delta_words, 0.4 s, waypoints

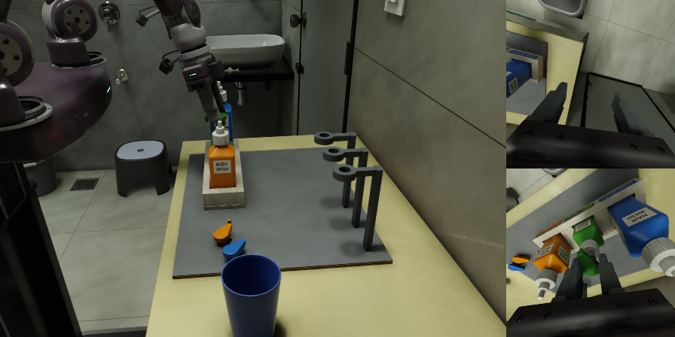R -91 319 871, 27 96 -6, 21 0 98, 28. L -203 261 1162, 14 99 3, -17 0 99, 73. Base. Camera 1420, -1 47 88, 100 2 0

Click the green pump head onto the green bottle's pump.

R left 2 down 13 near 1 tipaway 0 close 10 L left 1 B500500500
